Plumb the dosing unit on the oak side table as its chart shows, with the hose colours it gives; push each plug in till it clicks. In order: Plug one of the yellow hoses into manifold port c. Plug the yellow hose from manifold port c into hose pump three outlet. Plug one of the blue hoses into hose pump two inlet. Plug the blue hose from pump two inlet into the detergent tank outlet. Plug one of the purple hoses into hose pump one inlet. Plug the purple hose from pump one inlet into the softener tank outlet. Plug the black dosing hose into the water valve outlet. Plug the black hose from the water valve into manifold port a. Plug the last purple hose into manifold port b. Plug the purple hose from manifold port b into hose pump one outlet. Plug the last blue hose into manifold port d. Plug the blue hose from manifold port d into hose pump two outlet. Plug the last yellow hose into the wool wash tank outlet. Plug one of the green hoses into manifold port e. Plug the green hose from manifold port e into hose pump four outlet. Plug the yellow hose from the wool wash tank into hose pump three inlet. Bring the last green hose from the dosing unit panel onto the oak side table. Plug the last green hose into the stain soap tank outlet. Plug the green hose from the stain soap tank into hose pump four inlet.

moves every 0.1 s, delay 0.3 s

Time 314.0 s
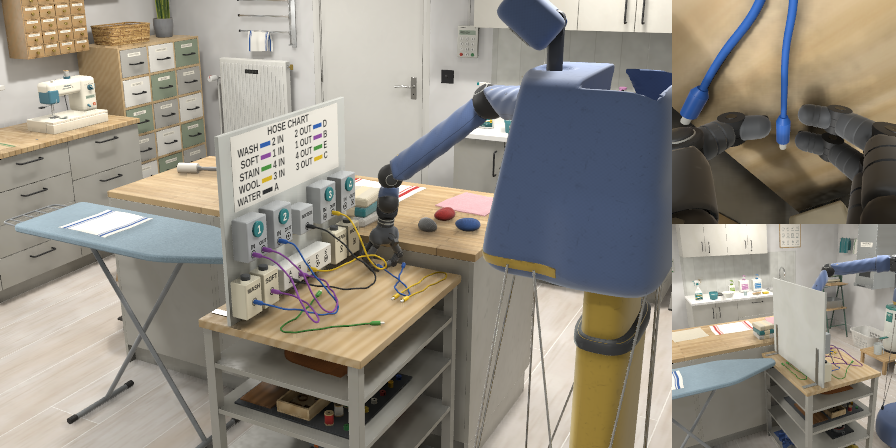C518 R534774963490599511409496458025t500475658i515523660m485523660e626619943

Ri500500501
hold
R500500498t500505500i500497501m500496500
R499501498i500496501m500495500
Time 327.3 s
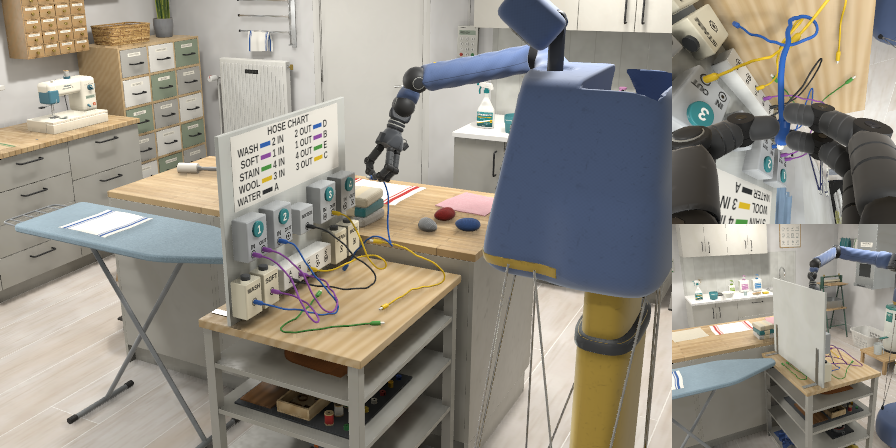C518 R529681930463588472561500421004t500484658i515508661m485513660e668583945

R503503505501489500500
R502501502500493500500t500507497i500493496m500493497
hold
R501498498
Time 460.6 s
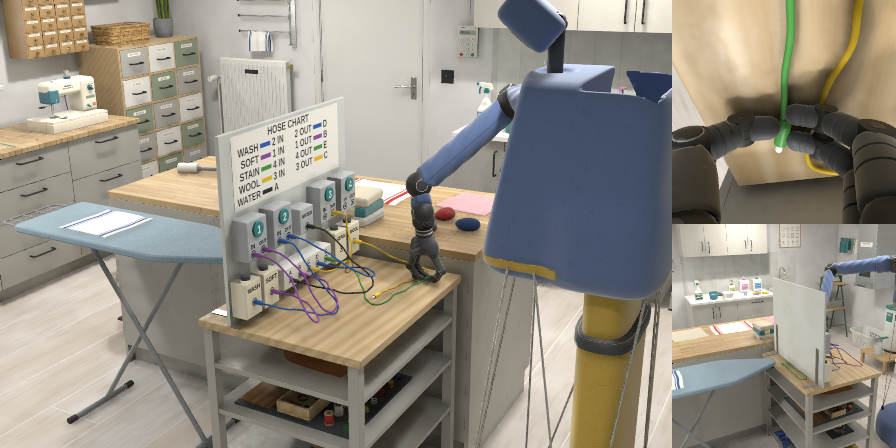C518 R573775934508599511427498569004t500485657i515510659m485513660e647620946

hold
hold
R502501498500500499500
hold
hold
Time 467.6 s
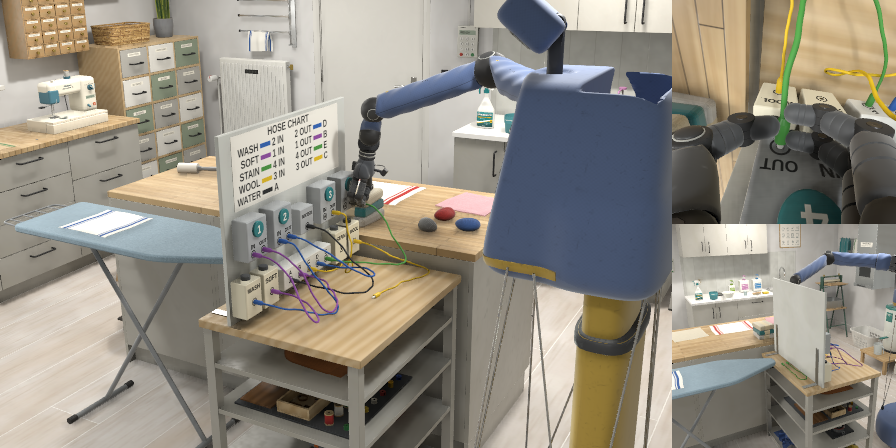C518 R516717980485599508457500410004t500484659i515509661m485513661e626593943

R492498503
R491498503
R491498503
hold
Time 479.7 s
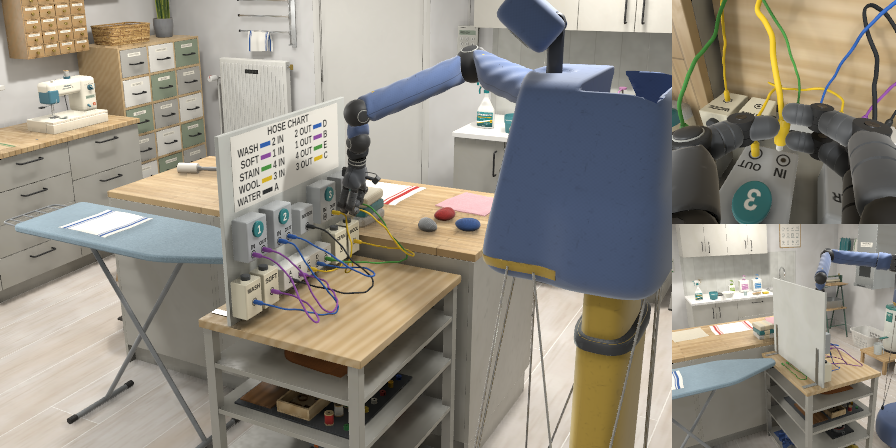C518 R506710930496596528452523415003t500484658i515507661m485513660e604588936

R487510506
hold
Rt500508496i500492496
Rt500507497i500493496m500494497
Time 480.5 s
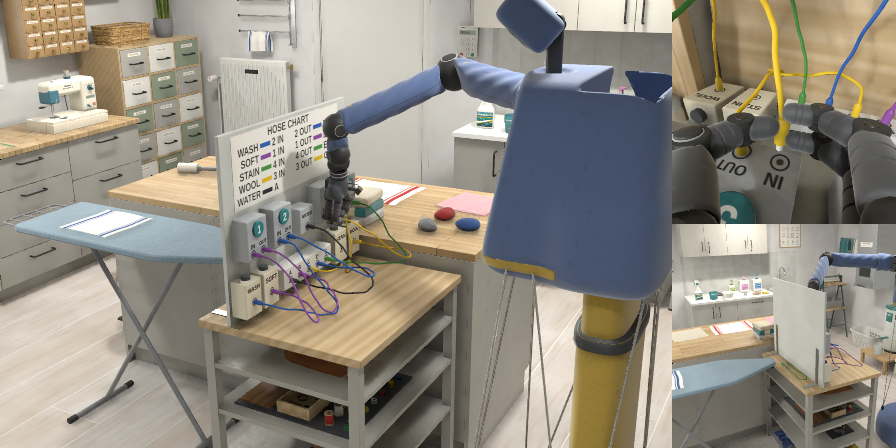C518 R497718935499596529452525416004t500484659i515508661m485513660e594593932

R492496502502495501500
R492497503
R492497502t500506498i500493496m500495498
R494498502
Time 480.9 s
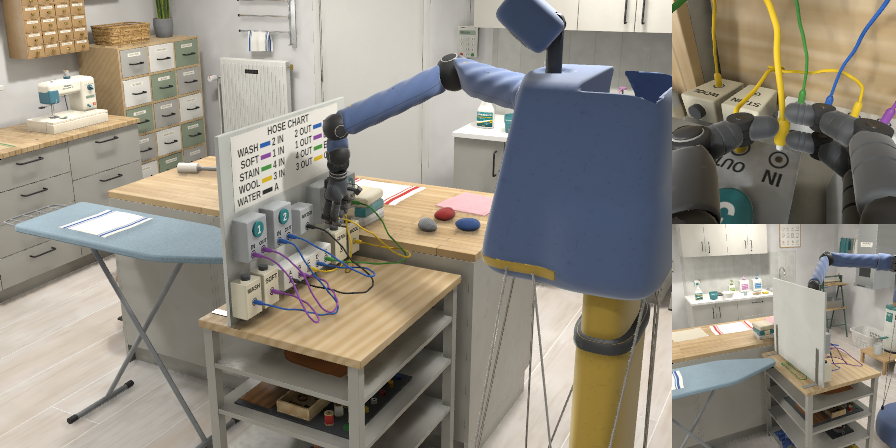C518 R495717936496595531455526414005t500483659i515509662m485513660e594593932

R495498502t500507496i500492495m500494497
R496498501
R497498501
R498498500i500491495
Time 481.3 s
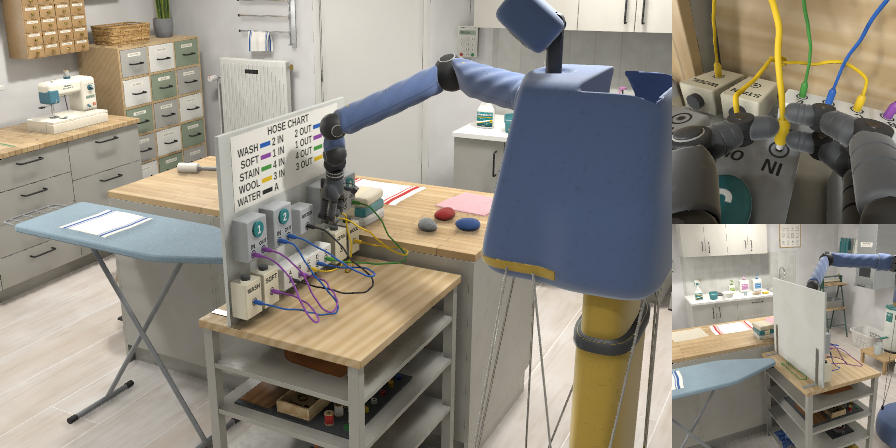C518 R492717938496595531456527414005t500484659i515510662m485513661e592593931

Rt500508497m500493497
Rt500508496i500490494
Rt500509496m500492496
R498498499
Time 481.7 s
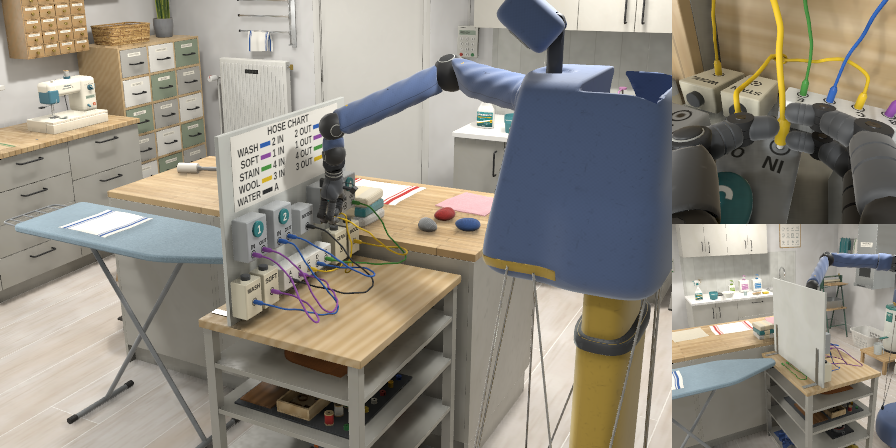C518 R492717938496595531456526414005t500484658i515510662m485513660e592593931

R496498500t500510495i500489493
R494498502m500491496
R494499502
R493498502t500511494i500488493m500490495
R492498503
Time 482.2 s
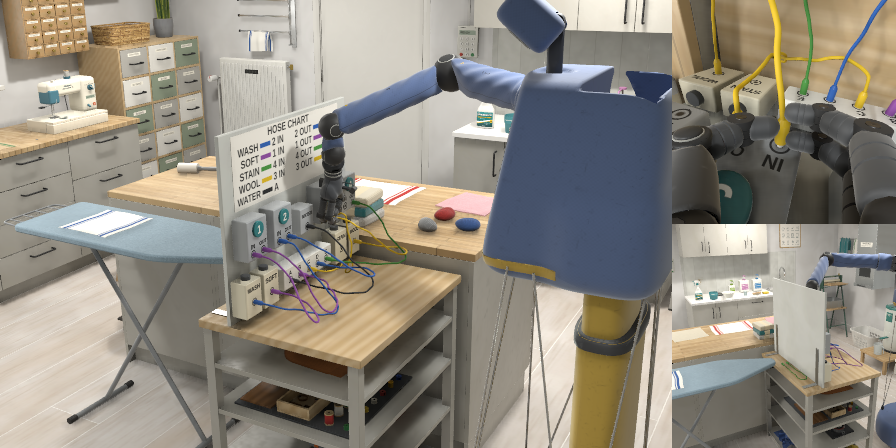C518 R491717939496595531456526414004t500484658i515509662m485513660e591593931

R491498504
Re495499497
Rt500513494i500487492m500489495
hold
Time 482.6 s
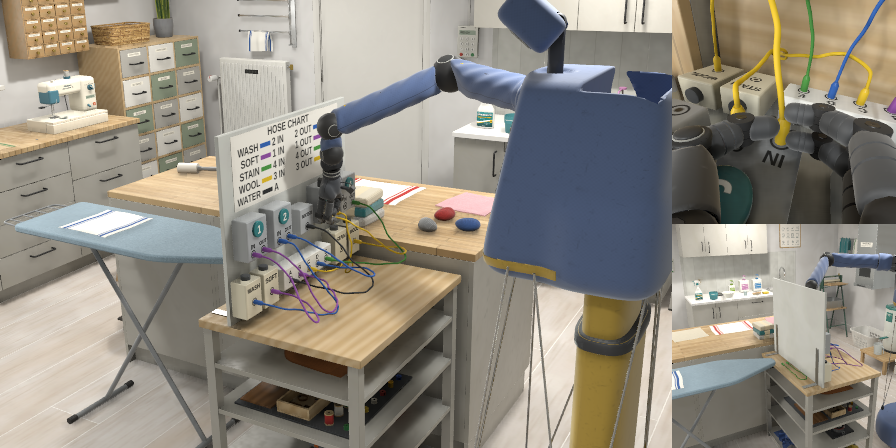C518 R489717940496595531456527414004t500484658i515509662m485513660e590594930

Rt500513493i500486492m500488494
hold
R498498499t500507495i500494494m500494496
R501498498t500497500i500506497m500504499
R501499498t500491502i500514498m500510500
R502498497t500490502i500514498m500512500
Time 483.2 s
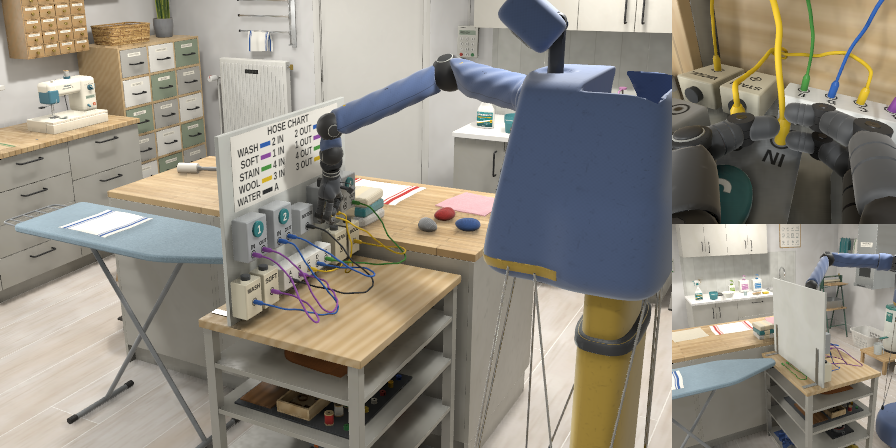C518 R489717940496595531456526414004t500484658i515509662m485513660e590593930

R505497496t500491502m500511501
R508497495t500497499i500504500
R510497493t500500499m500501500
R510497492
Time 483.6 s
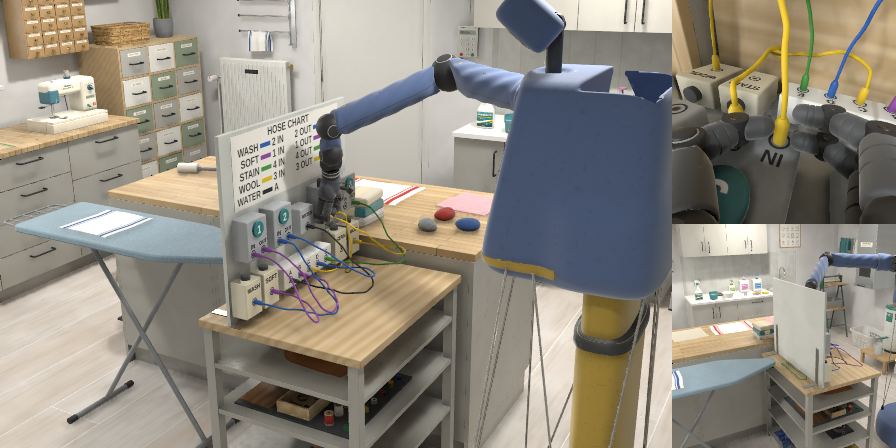C518 R489718939496595531456526414020t500477659i515520660m485520660e590593930

R510495492t500501500m500498500
R509494492
R505495494
hold
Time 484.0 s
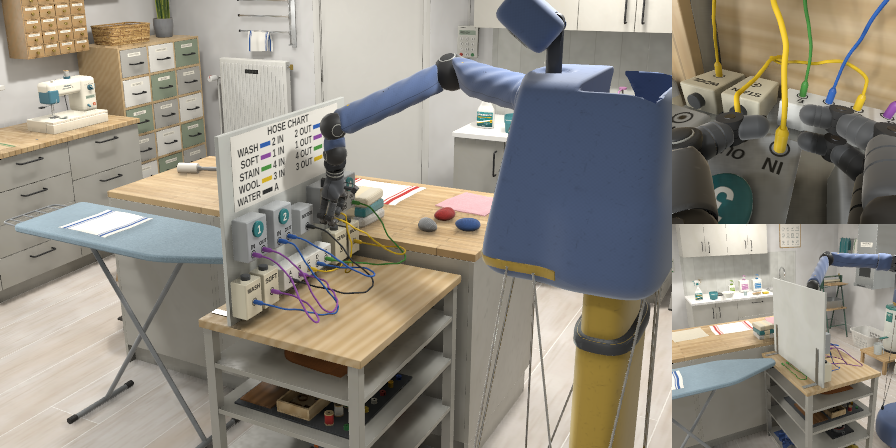C518 R493717937496595531456527414028t500474659i515524660m485525660e594592932

hold
R501496498
R506488493500499500500
R511479488499498500500
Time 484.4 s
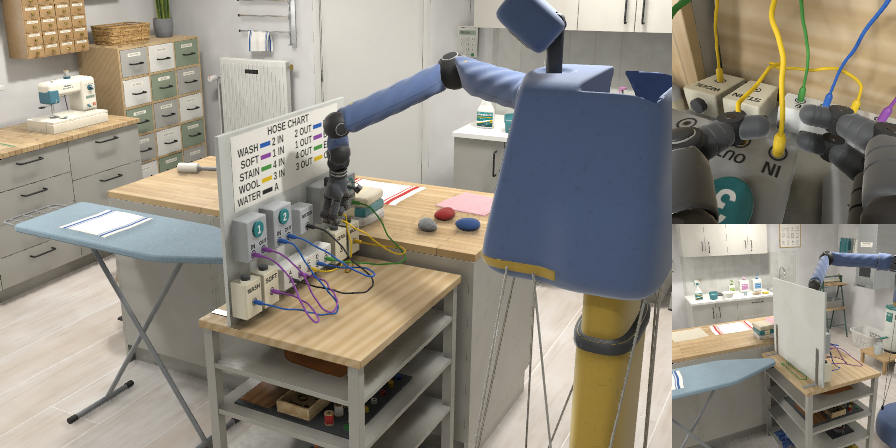C518 R495716935496595531456527414027t500475659i515524660m485524660e594591932

R517474484494490498500e521488508
R523474483488481495500e528486510
R525476484486475493500
R523480483486473492500e520484505
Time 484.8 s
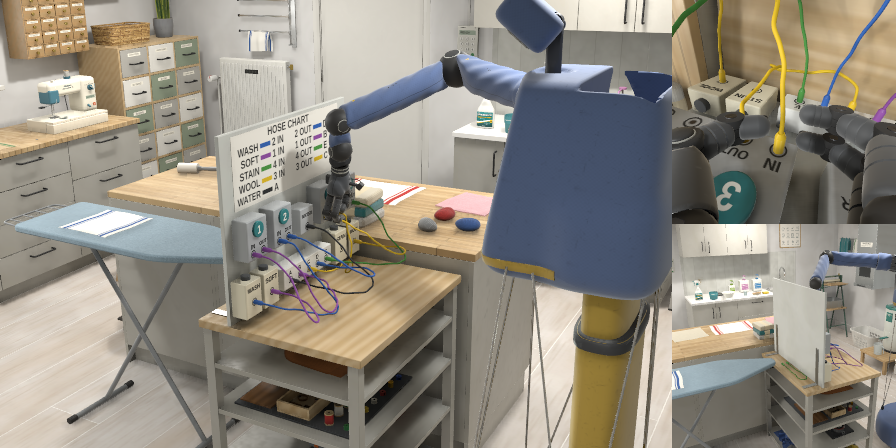C518 R498710932495595530459525412027t500475659i515524660m485524660e600587934

R519483477489471491500e504475497
R515485470493470490500e491476492
R511488462499470489500
R508490458505470490500e466474480
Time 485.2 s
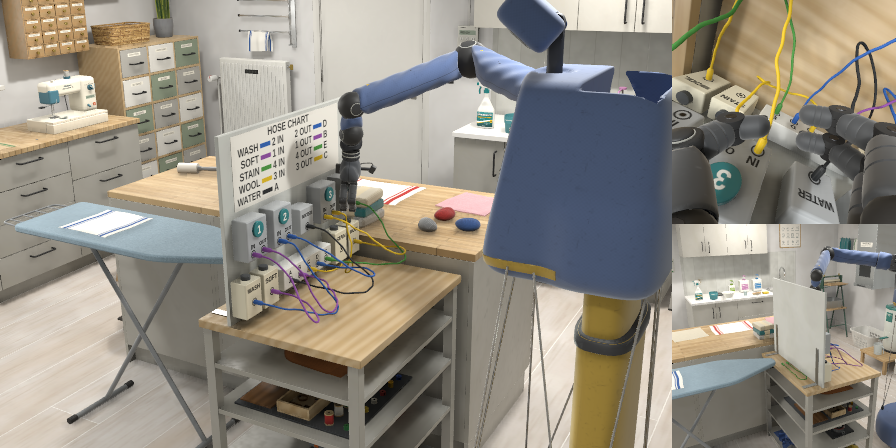C518 R508701925498599510496510401026t500475659i515524660m485524660e609578936

R507492455508469490500e458466473
R506493455509470490500e455471470
R506494455510471491500e456481470
R506495455510470491500e458485470
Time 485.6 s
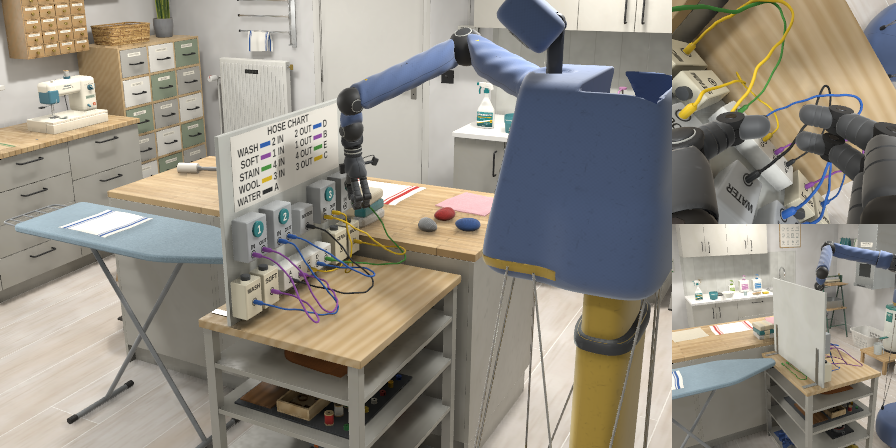C518 R513697910507599514541509409026t500475659i515524660m485524660e597566928

R507494456509470491500e458485467
R506493455509471491500e457485463
R506494454510471491500
R507495455510471491500
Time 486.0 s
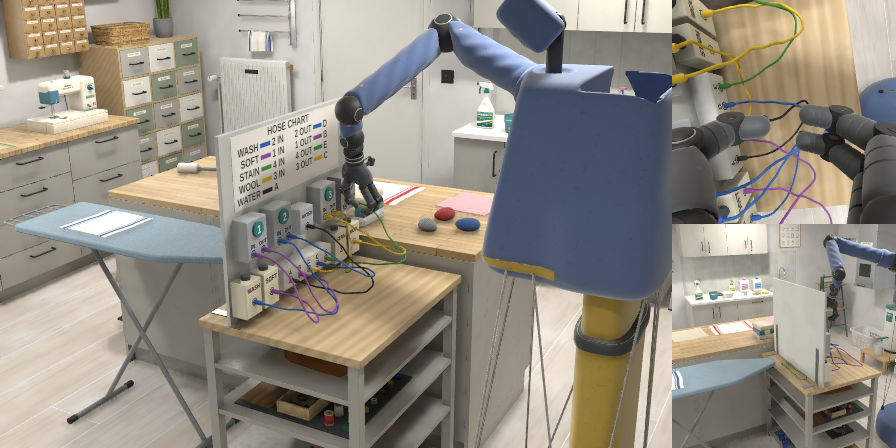C518 R515695893510595530574513434026t500475659i515524660m485524660e584559919

R507494457510471492500
R507494459509473492500e464490457
R506496466507479493500e470484456
R504497476505485495500e478481460
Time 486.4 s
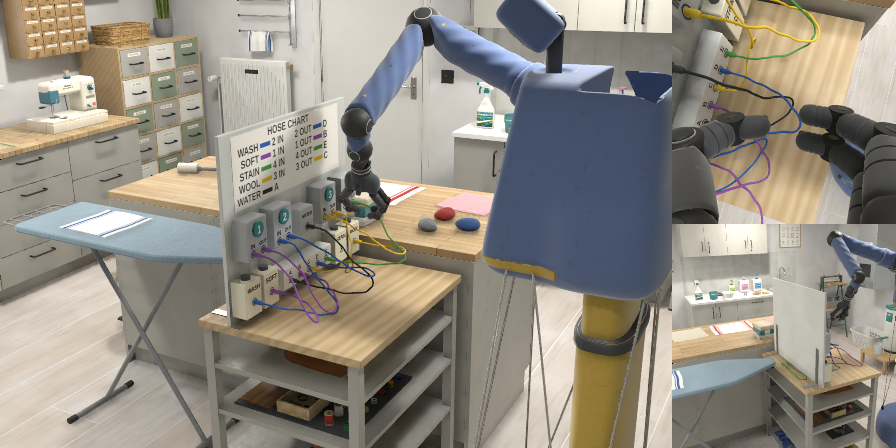C518 R518693873503587549597508479026t500475659i515524660m485524660e562552897

R502498487503492497500e489487478
Re497496494
R501499499
hold
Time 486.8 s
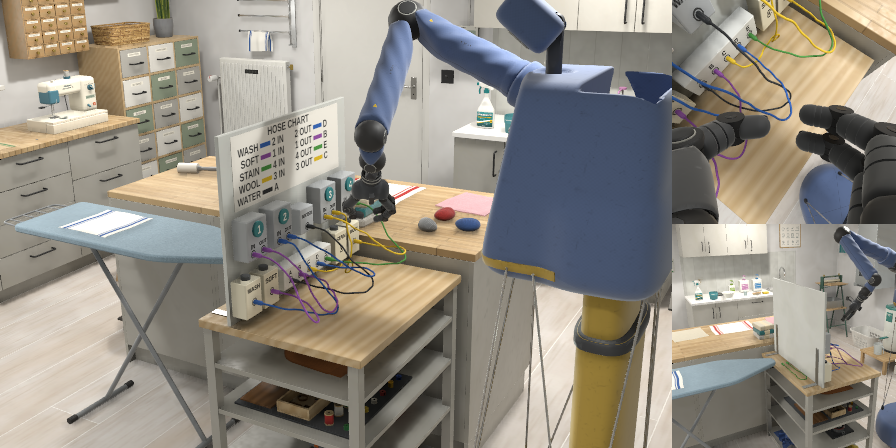C518 R520692861496582556600501507026t500475659i515524660m485524660e553546882

hold
hold
R500498496
R500498496
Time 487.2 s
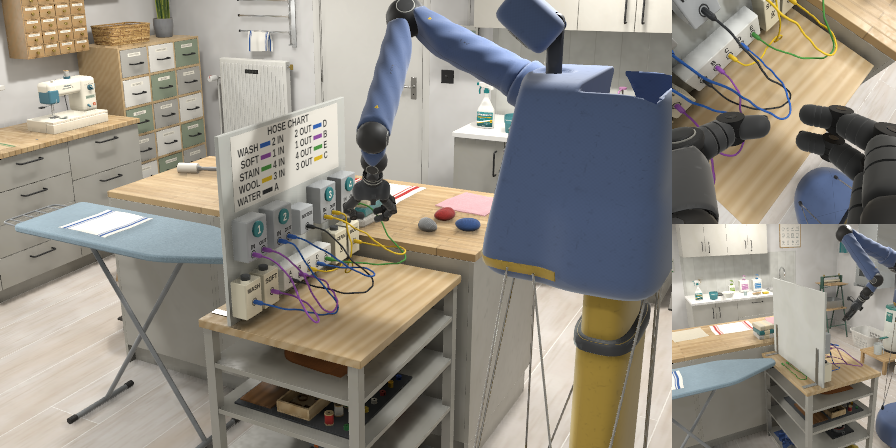C518 R520691861495582557600500509026t500475659i515524660m485524660e551544880

hold
hold
hold
B502503500
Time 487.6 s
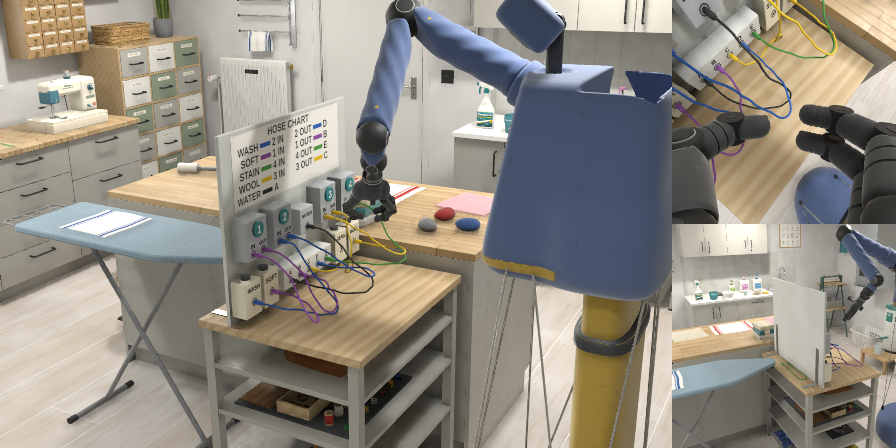C518 R520691860495582557600500509026t500475659i515524660m485524660e551544879

B505509500
B508516499
R498499496500500500500 B512524499
R499499497 B516531499
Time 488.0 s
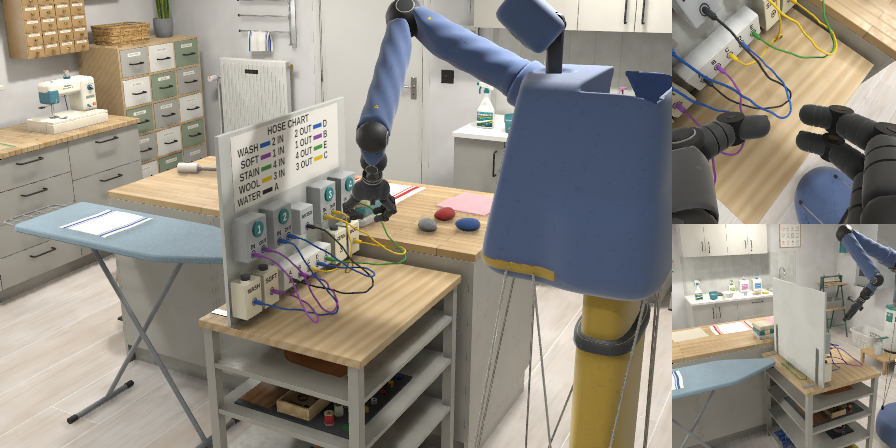C518 R519691860495582557600500509026t500475659i515524660m485524660e549544878

B520537499
B523542499
B525547499
B527552499
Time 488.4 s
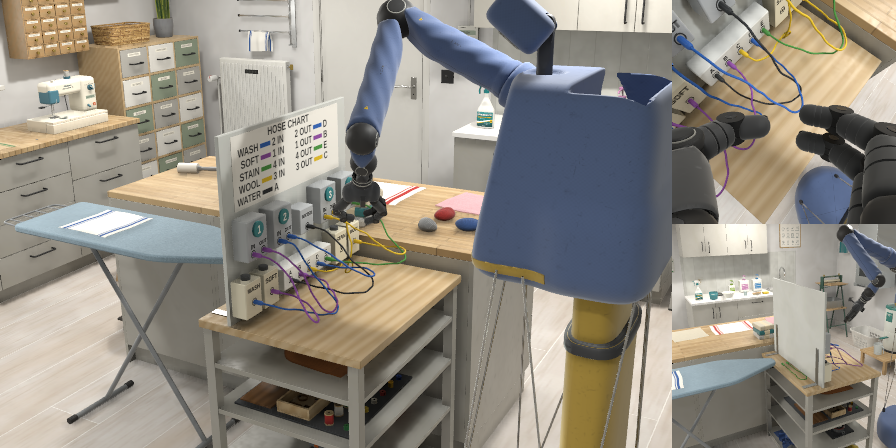C518 R508691853495582557600500509026t500475659i515524660m485524660e538544871

B530557499
B532560499
B533562499
B533563499
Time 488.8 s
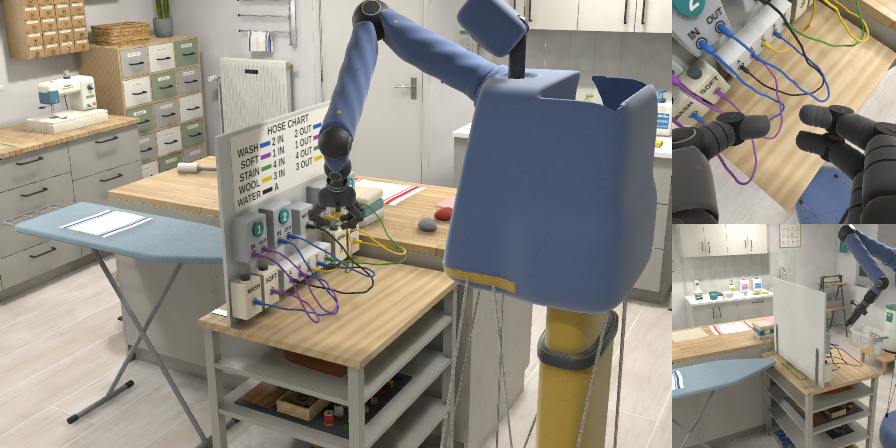C518 R489691841495582557600500508026t500475659i515524660m485524660e517544858

B533564499
B533564499
B533562499
B532560499
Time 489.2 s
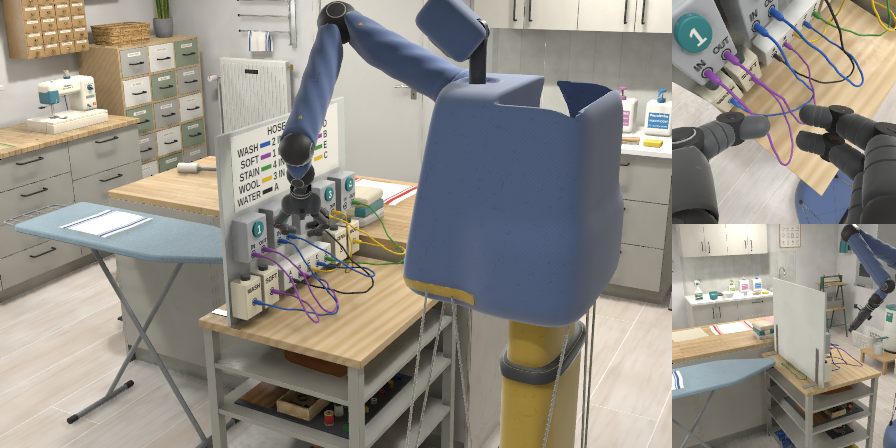C518 R466691827496582557600500508026t500475659i515524660m485524660e498544847

B530557499
B529554498
B526549499
B523544499
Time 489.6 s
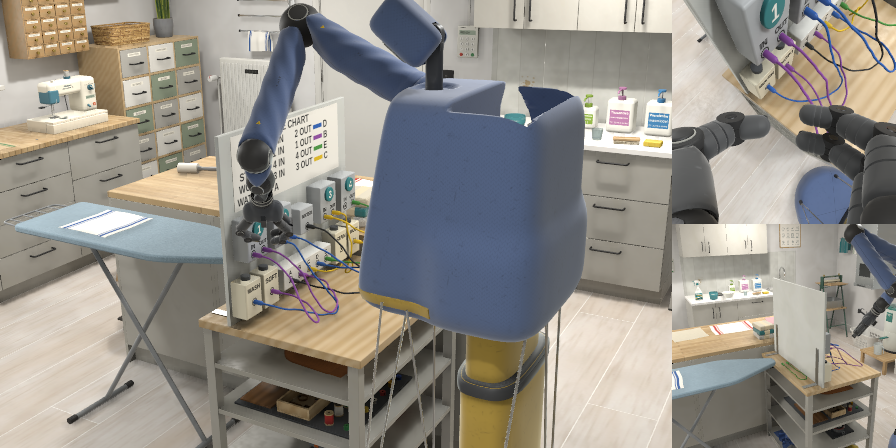C518 R438691810496582557600500508026t500475659i515524660m485524660e468544828

B520539499
B517533499
B514526500
R501499499 B510518500
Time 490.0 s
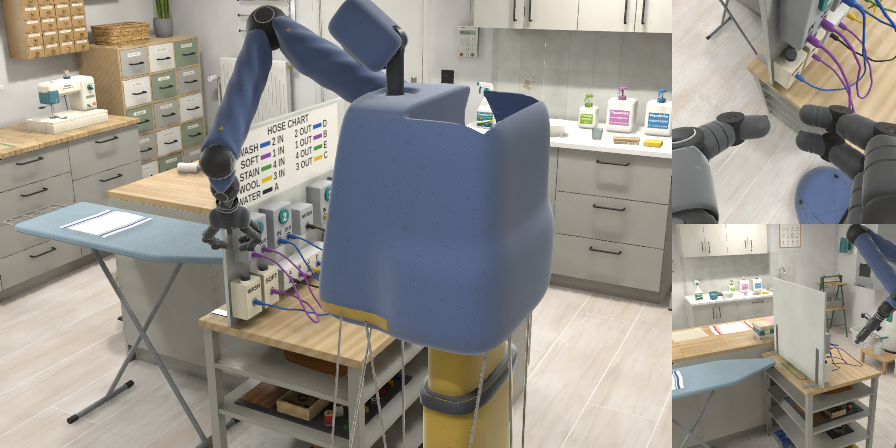C518 R419691799496582557600500507026t500475659i515524660m485524660e450544817

B506511500
hold
B503502500
B506502499
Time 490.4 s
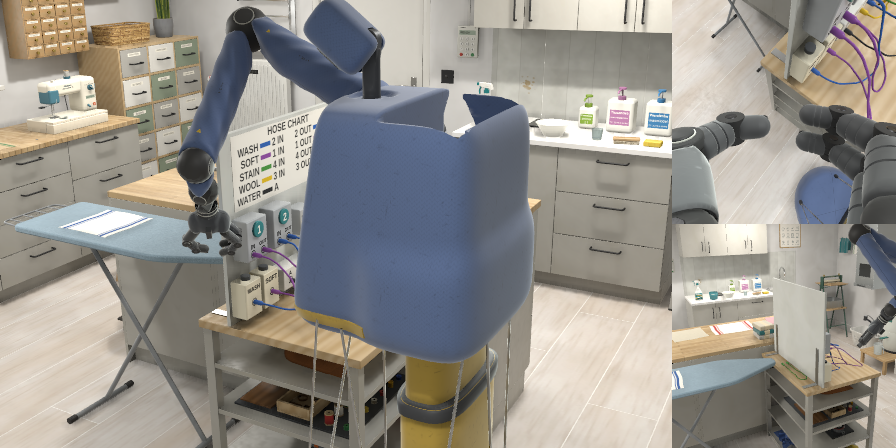C518 R409691793496582557600499507026t500475659i515524660m485524660e441544812

B511502499
B515503500
B519505500
B523507500
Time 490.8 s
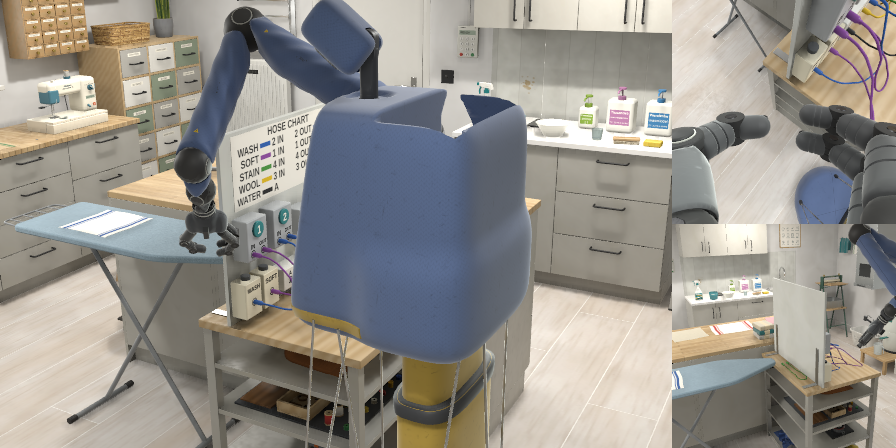C518 R408691793496582557600500507026t500475659i515524660m485524660e439544813

B528508500
B531508500
B534509500
B538511500
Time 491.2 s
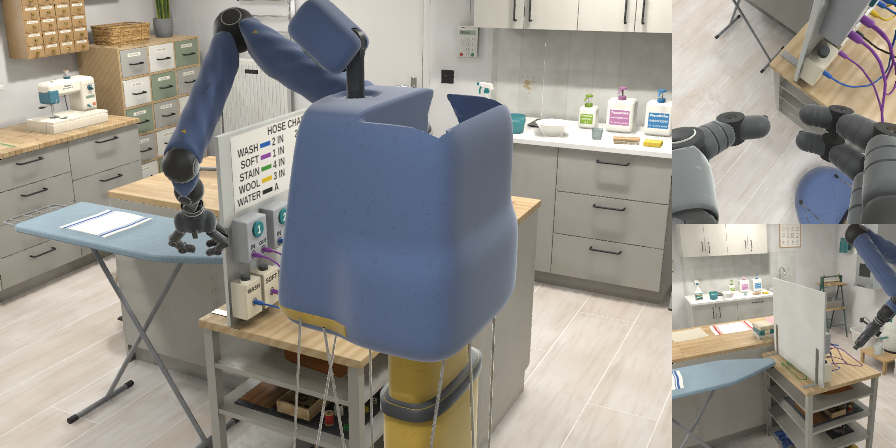C518 R398691796496582557600500507026t500475659i515524660m485524660e428544815

B541512499
B543512500
B546512500
B548513500
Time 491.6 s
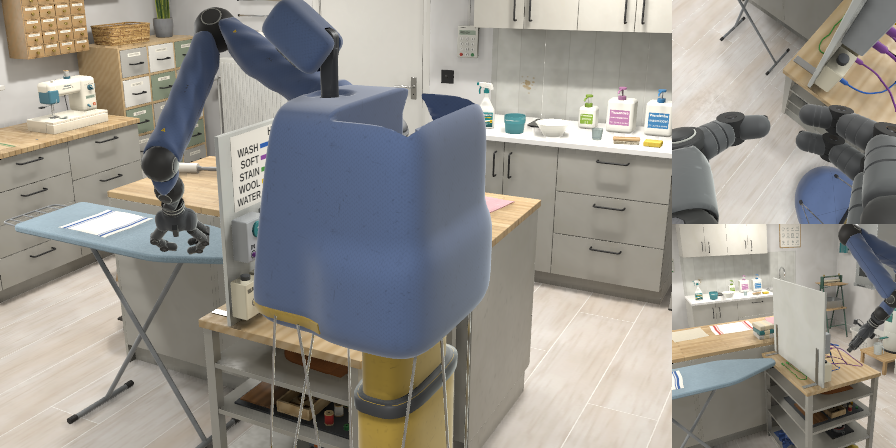C518 R385691800496582557600500507026t500475659i515524660m485524660e417544818

B549514500
B550514500
B551514500
B551514500
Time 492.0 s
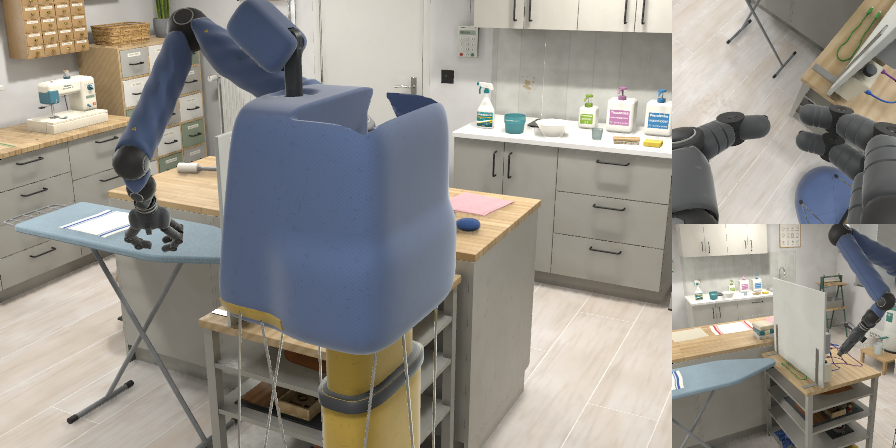C518 R363691806496582557600500507026t500475659i515524660m485524660e393544825

B551514500
B551514500
B550514499
B548514499
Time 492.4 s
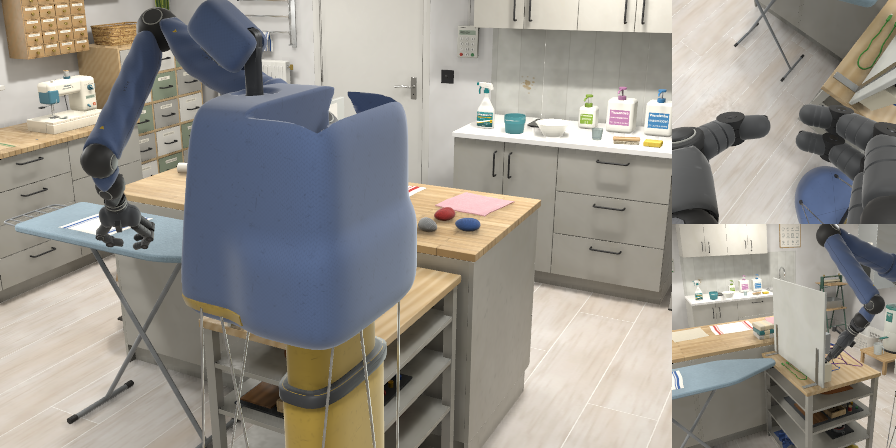C518 R341691812496582557600500507026t500475659i515524660m485524660e371544832

B547514500
B545513500
B543512500
B541511500
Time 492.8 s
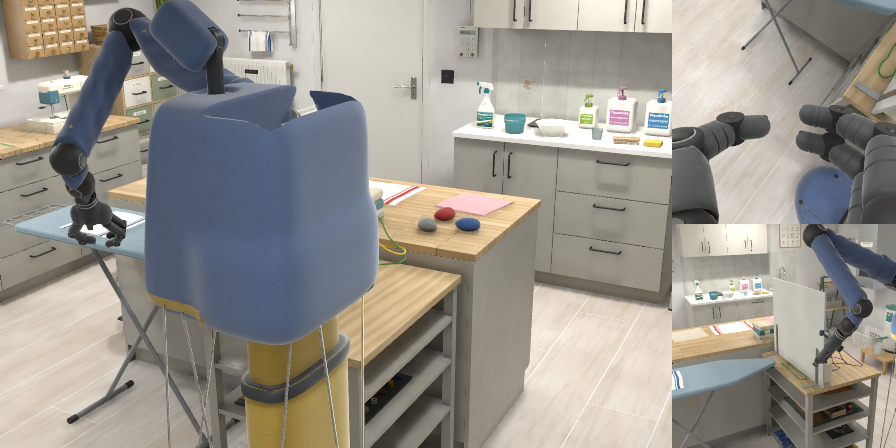C518 R320691818496582557600500507026t500475659i515524660m485524660e350544837

B538510500
B534509500
B530509500
B527508500
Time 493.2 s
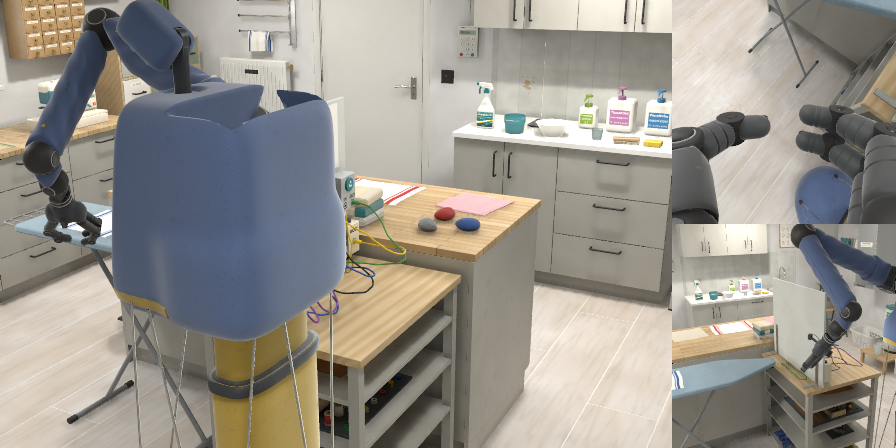C518 R302691823496582557600500507026t500475659i515524660m485524660e332544843

B523506500
B519505500
B515504500
B511503500
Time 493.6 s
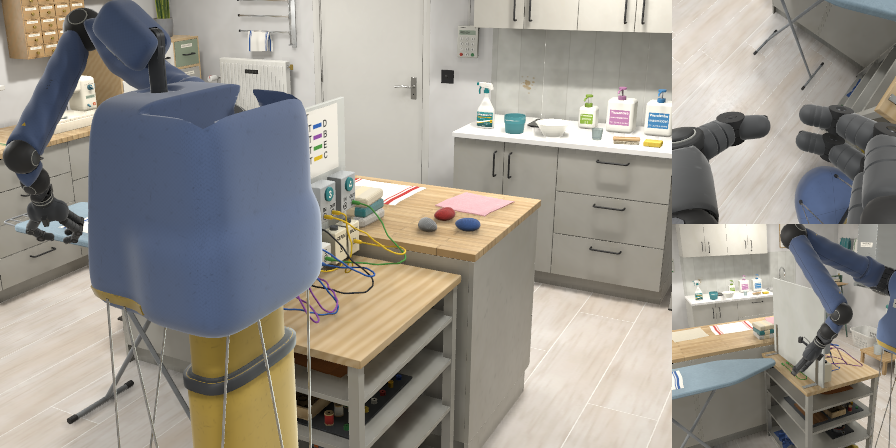C518 R290691826496582557600500507026t500475659i515524660m485524660e321544846

B506502500
hold
B503500499
B507500499
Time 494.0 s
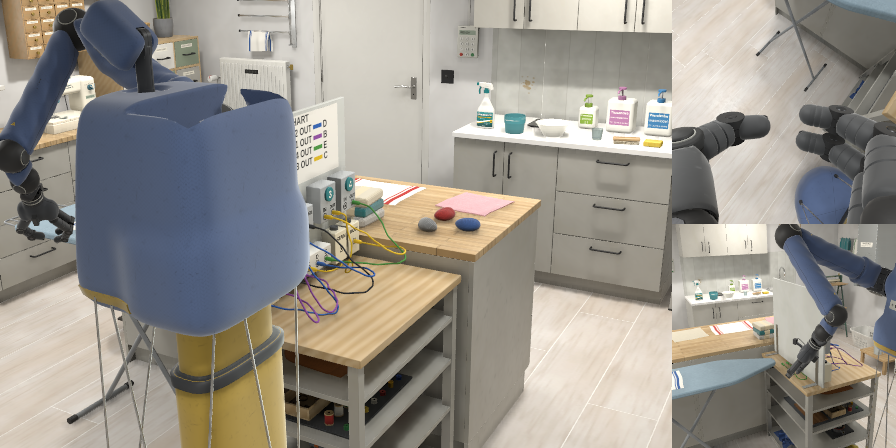C518 R284691828496582557600500507026t500475659i515524660m485524660e316544847

B512501498
B516502497
B520502496
B524502496
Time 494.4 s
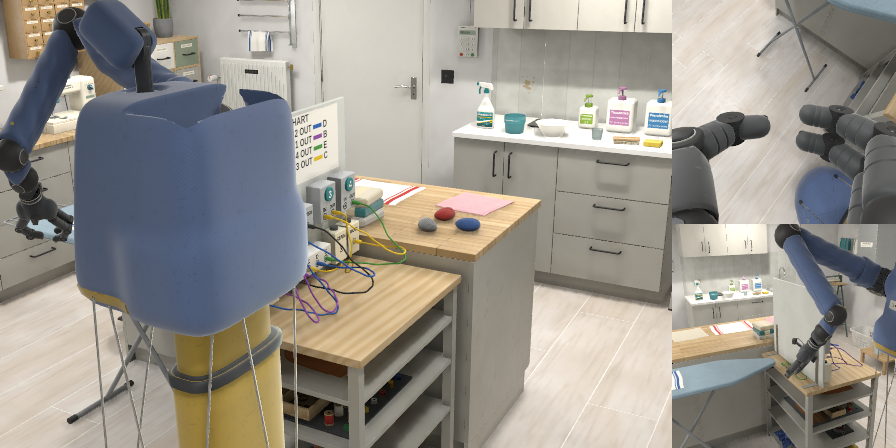C518 R283691829496582557600500507026t500475659i515524660m485524660e313544849

B529502495
B532503495
B535503494
B539503493
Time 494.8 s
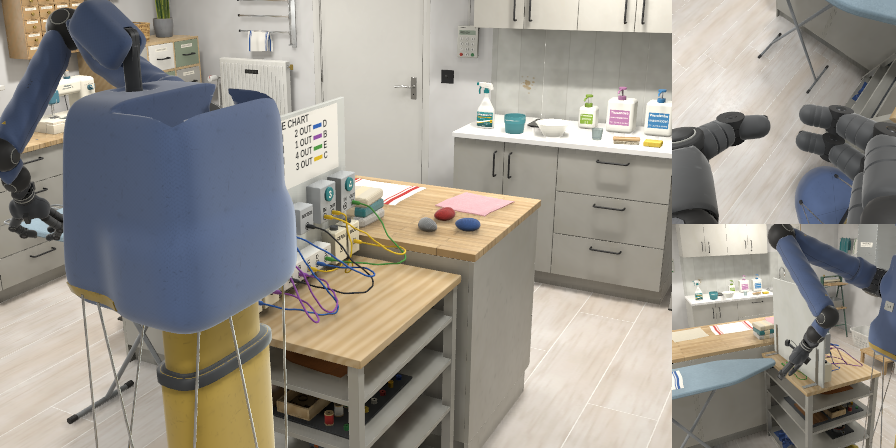C518 R275691835497582557600500505026t500475659i515524660m485524660e306544855

B542504493
B544504493
B546504492
B548504492
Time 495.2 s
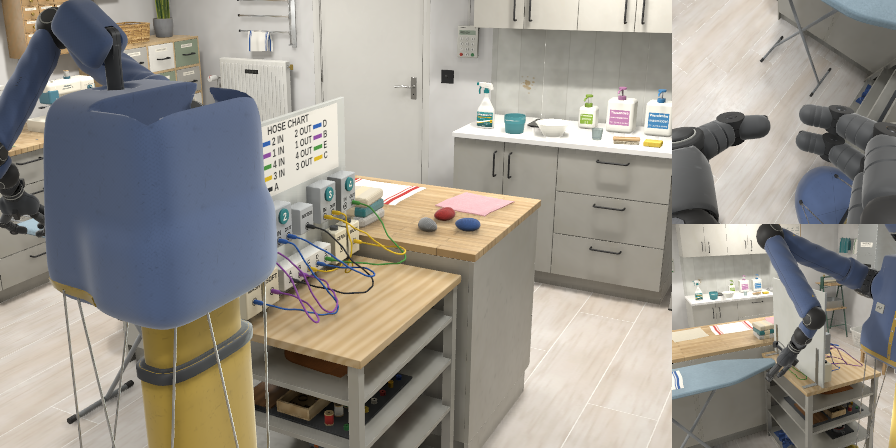C518 R263691845498582557600500504026t500475659i515524660m485524660e294544864

B550504492
B551504492
B551504491
B551504491
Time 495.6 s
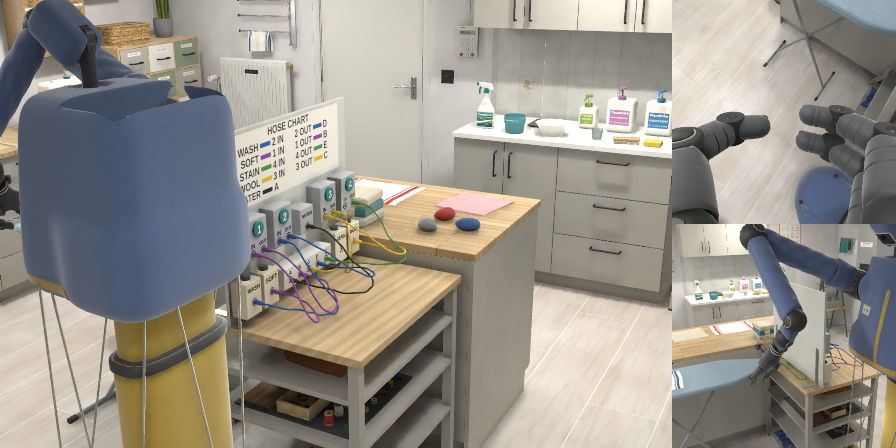C518 R248691857499582557600500501026t500475659i515524660m485524660e279544876

B551504492
B550504492
B549504492
B548504492
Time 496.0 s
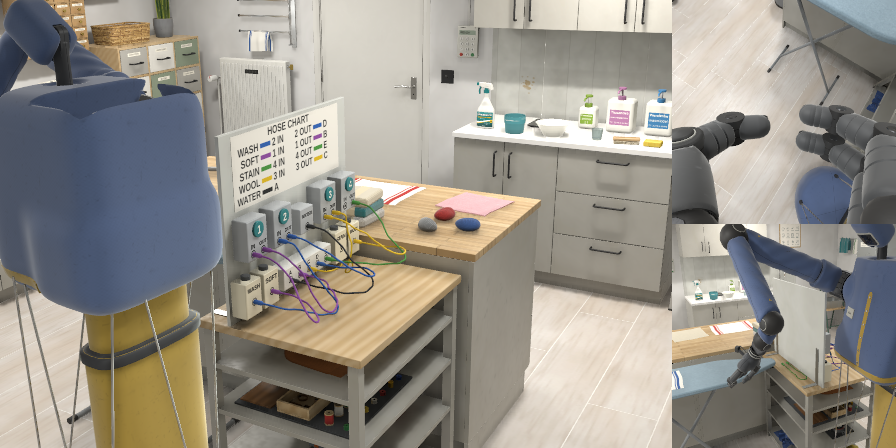C518 R234691869501582557600500499026t500475659i515524660m485524660e268544885

B546504492
B544504492
B542504493
B539503494
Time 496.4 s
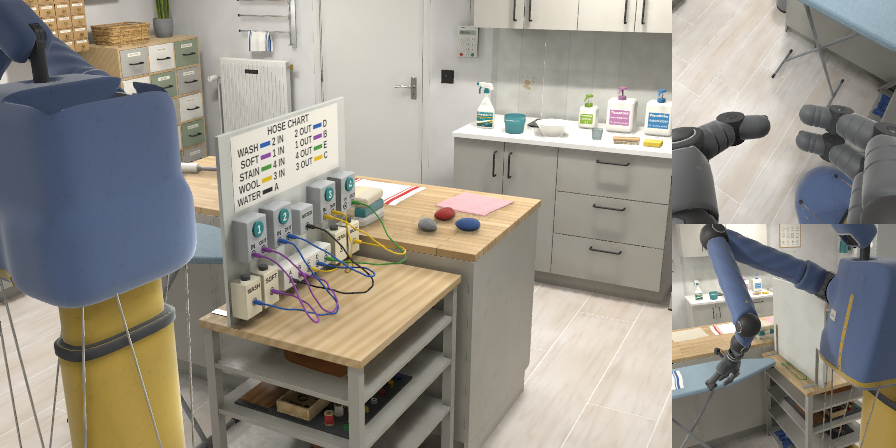C518 R219691883502582557600500496026t500475659i515524660m485524660e253544898

B536503494
B532503494
B528503495
B525502496
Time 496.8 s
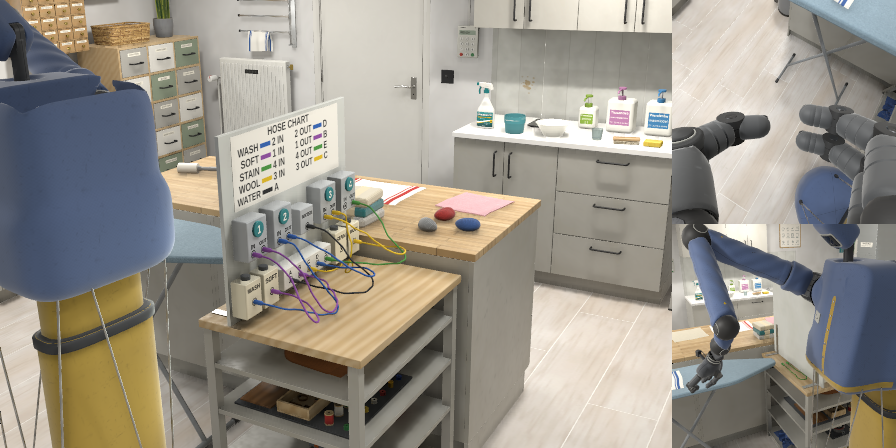C518 R207691895503582557600500494026t500475659i515524660m485524660e241544909

B521502497
B516501497
B512501498
B508501499
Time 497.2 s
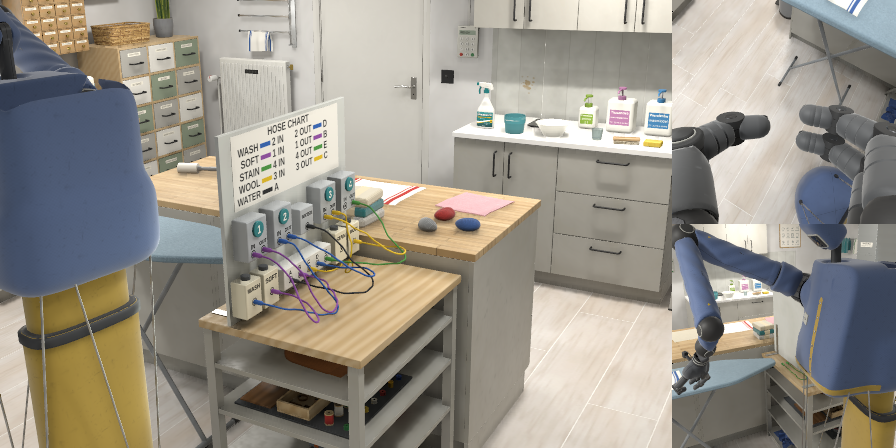C518 R197691904504582557600500493026t500475659i515524660m485524660e231544919

hold
B502501495
B505504486
B510508477
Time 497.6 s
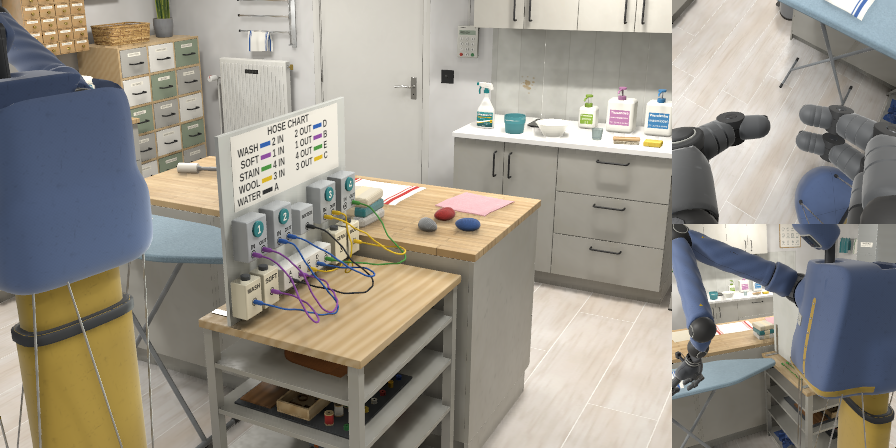C518 R194691907505582557600500492026t500475659i515524660m485524660e229544921

B515511467
B519513458
B523515450
B526518442
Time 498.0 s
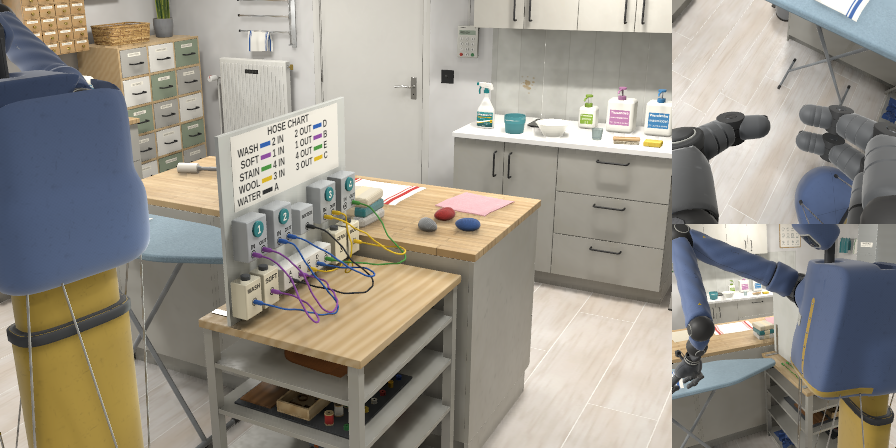C518 R198691912507582557599500487026t500475659i515524660m485524660e233544925

B530520435
B533521429
B535522425
B536523422
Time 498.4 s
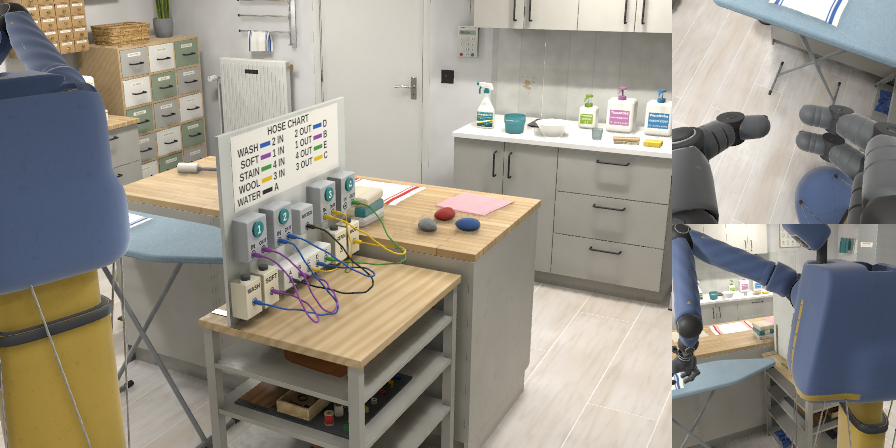C518 R206691926515582555597500474026t500475659i515524660m485524660e242544933

B537524419
B538525418
B538524418
B537524420
